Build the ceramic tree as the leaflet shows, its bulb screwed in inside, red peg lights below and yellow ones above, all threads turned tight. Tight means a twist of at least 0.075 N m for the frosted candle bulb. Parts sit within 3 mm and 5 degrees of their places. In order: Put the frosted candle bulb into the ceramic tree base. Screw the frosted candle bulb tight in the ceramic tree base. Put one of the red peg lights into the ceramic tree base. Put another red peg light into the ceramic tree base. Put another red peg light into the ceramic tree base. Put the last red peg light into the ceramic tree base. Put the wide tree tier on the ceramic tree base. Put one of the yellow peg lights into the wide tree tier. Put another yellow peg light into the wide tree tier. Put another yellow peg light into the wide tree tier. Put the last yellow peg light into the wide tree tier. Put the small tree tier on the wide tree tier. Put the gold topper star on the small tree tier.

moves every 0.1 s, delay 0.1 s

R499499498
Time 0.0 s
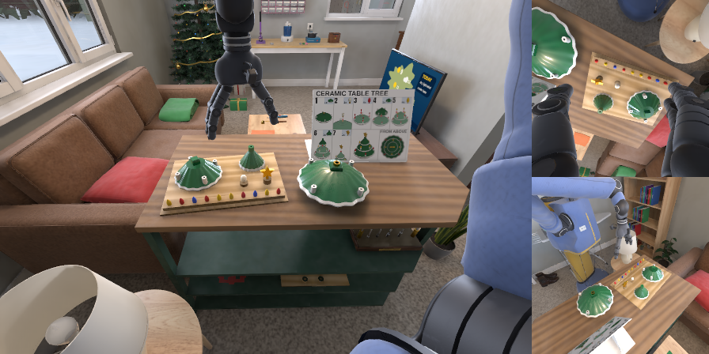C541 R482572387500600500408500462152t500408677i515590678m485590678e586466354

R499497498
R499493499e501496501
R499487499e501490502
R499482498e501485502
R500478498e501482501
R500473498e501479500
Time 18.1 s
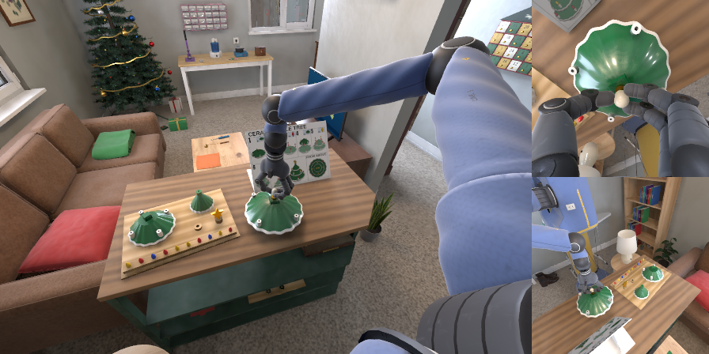C541 R505661410500600500592500460010t500481658i515514660m485514660e603536381

R500499500500549499500
R500499500500549500500e503511500
R500499499500549500500
R500499499501549500500e501509500
R500499499501548499500
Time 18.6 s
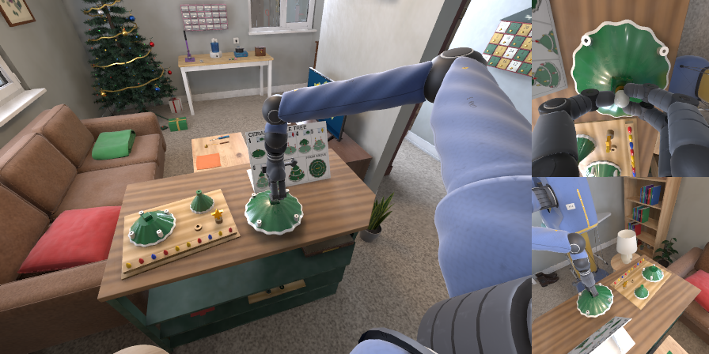C541 R506661411500600500524500403010t500481658i515514660m485514660e604541382

R500499499500548500500
R500499499500549500500e502509500
R500499499500549500500
R500499498500549500500e503507499
R500499498500549500500
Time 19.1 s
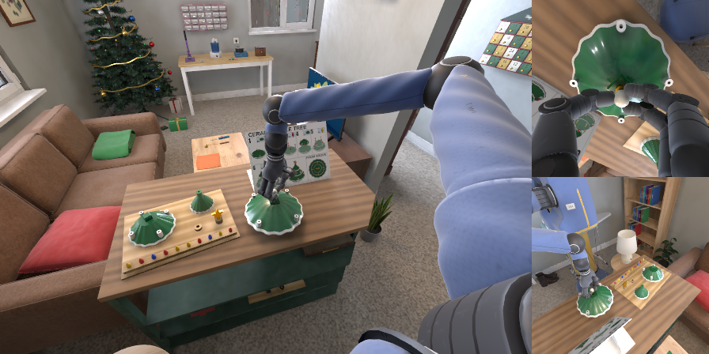C541 R506662411500600500431500428010t500481658i515514660m485514660e605545381

R500499498500549499500
R500499498500549499500e500508501
R499499498500548500500
R499499498500548500500t500505498m500495497e501505500
R499499498500549500500
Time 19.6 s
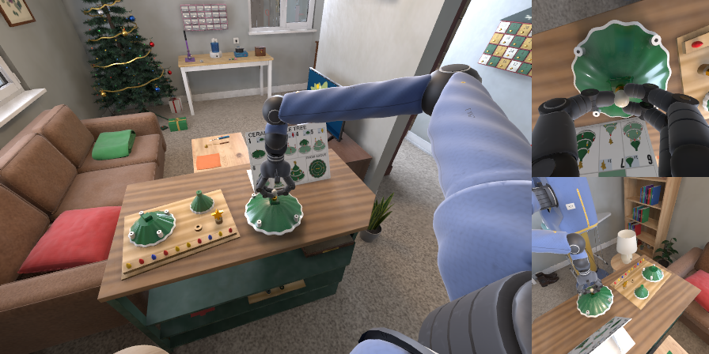C541 R506662410500600500401500510010t500481659i515514660m485514660e606549381

R499499498500549500500
R499499498500549500500
R499499498500549499500e501506500
R499499498500549499500
R499499498501543500500
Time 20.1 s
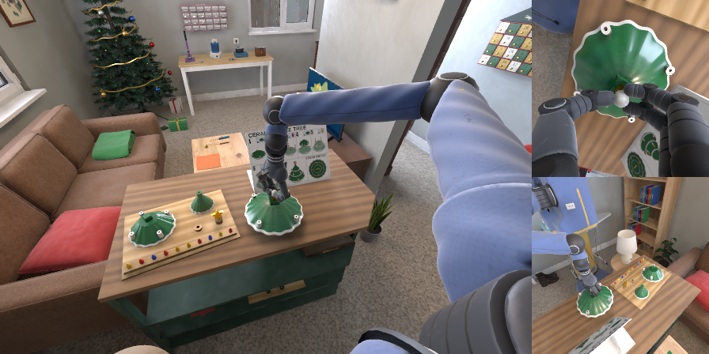C541 R506662410500600500449500586010t500481659i515514659m485513659e607552381

R499499499501527500500
hold
hold
Ri500495498m500496498
Rt500503499i500498499m500498499
Rt500499500i500500501m500501500
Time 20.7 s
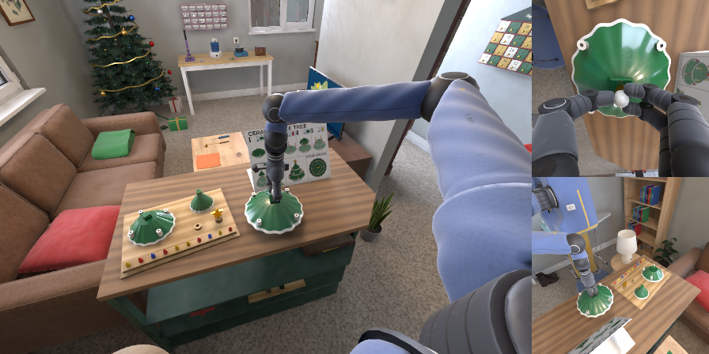C541 R506660410500600500487500599011t500480659i515514660m485514660e607553381

Rt500498500i500502500m500502500
Rt500497500i500503500m500503500
Rt500496500i500504500m500504500
Rt500494501i500508500m500508500
Rt500496500
Rt500499499
Rt500501499
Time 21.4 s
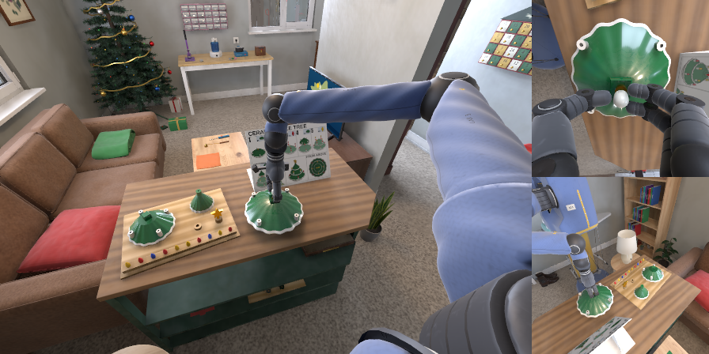C541 R506661410500600500487500599022t500475659i515520660m485520660e607553381

hold
R499498499500487500500
R500498499499468500500
R500499499500455500500e499495500
R500499499500452500500
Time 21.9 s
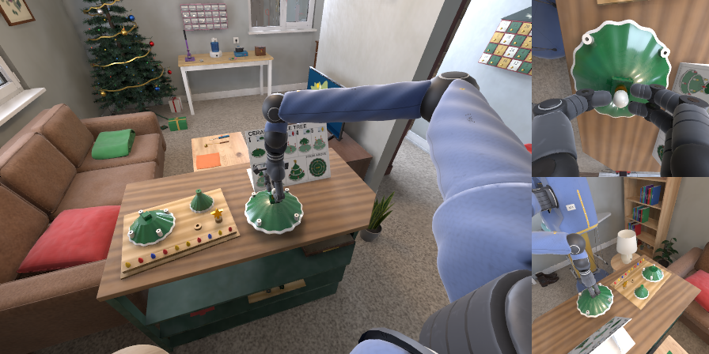C541 R506660410500600500465500594026t500475658i515523660m485523660e607553381

R500498499500451500500
R500498499500451500500e502495499
R500498499500452500500
R500498499500451500500
R500498500500451500500e500494500
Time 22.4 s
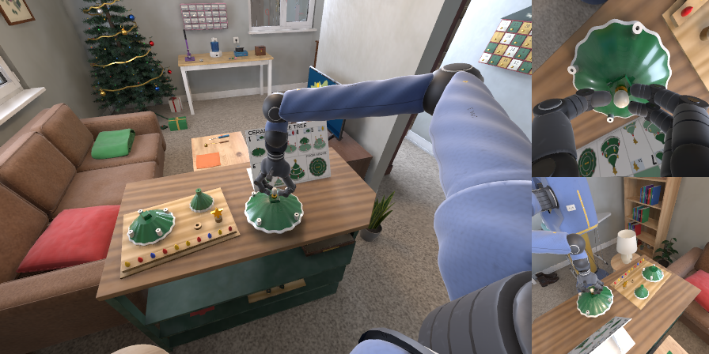C541 R506659410500600500405500530026t500475658i515523660m485523660e607548381

R500499499500452500500
R498498500500452500500
R499499500500452500500e497497501
R499499499500451500500
R499498499500451500500e499493500
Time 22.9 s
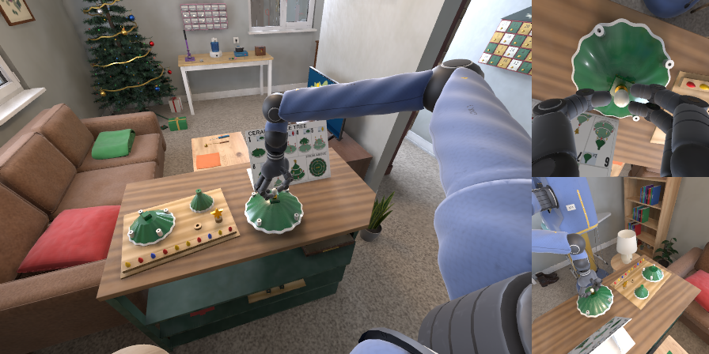C541 R506661411500600500418500443026t500475658i515523660m485523660e606546381

R499499499500452500500
R499498499500452500500
R498498498500451500500e499492500
R498498499500451500500
R499498499500451500500
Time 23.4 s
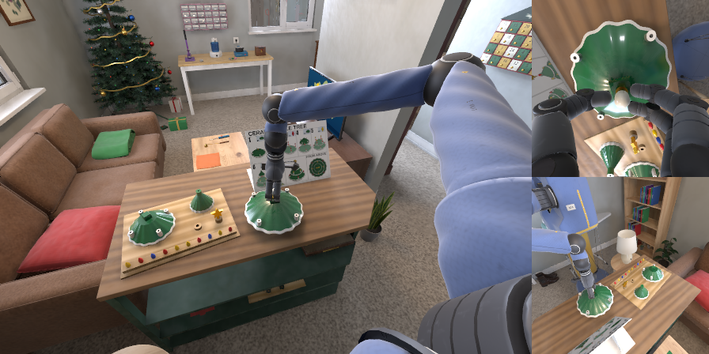C541 R506661411500600500495500400026t500475658i515523660m485523660e604542381

R499499498500451500500e499495500
R499498498500452501500
R498498498500452500500e498492500
R499499498500452500500
R499498498500451500500
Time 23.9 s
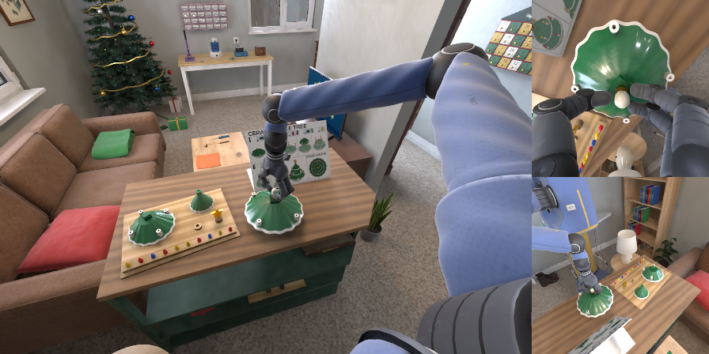C541 R505661411500600500576500435026t500475658i515523660m485523660e603538381

R500498498500451500500e497493500
R500498498500451500500
R499498498500452500500
R499498498500452500500e497493500
R500498498500451500500
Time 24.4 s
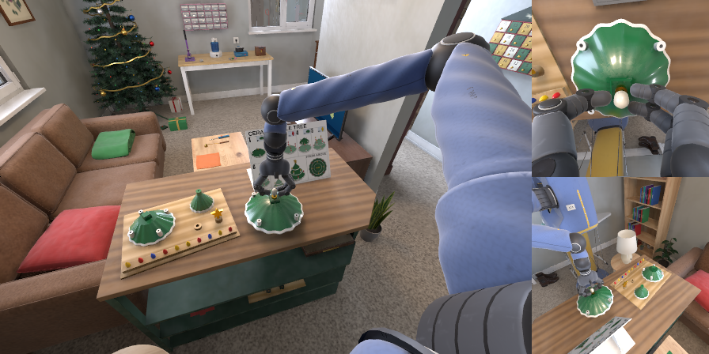C541 R505660410500600500598500521026t500475658i515523660m485523660e601533381

R500499498500452500500e499491499
R500499498499452501500
R500498498499461500500
R500498498500480500500
R500498499t500506500i500495500m500496500
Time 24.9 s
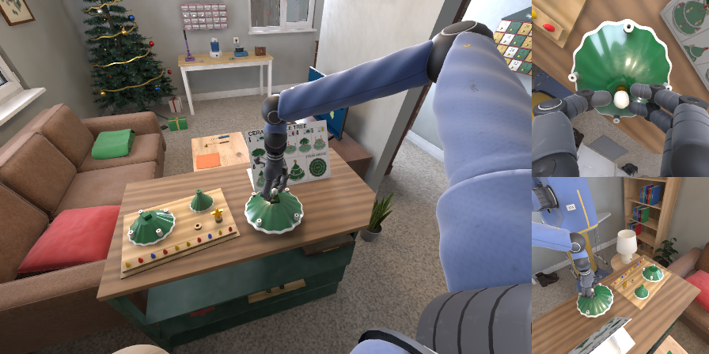C541 R506660410500600500548500588026t500475658i515523660m485523660e599528381

hold
Rm500496500
Rt500498500i500495500m500496500
Ri500495500m500496500
Ri500495500m500496500
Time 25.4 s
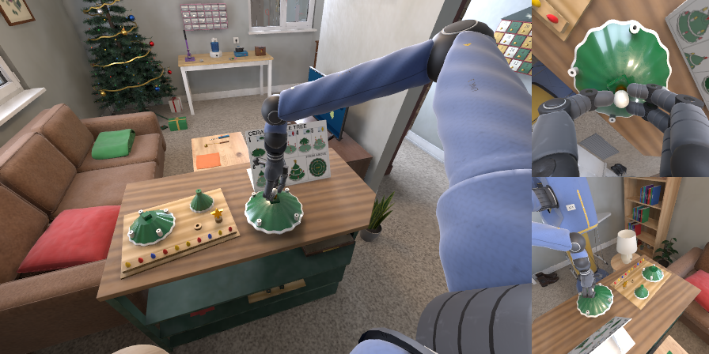C541 R506660410500600500543500590017t500479659i515518660m485519660e600528381

Ri500495500m500496500
Ri500500501m500496500
Ri500501500m500496500
Rt500502500i500499499m500500499
Rt500504499i500497498m500499499
Rt500507498i500494498m500497498
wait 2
R499498499500509500500
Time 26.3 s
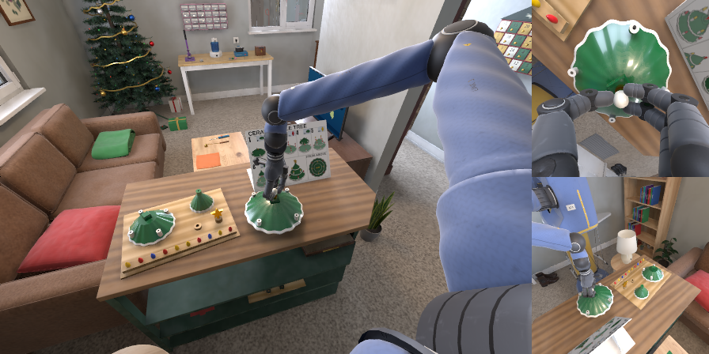C541 R506660410500600500543500590011t500480658i515513660m485514660e600528381

R499498499500528500500m500496499e500506501
R499499499500543500500i500495498
R499499499501549500500t500505497m500495498
R499499499500549499500t500506497i500494497e503510501
R498499499500550499500
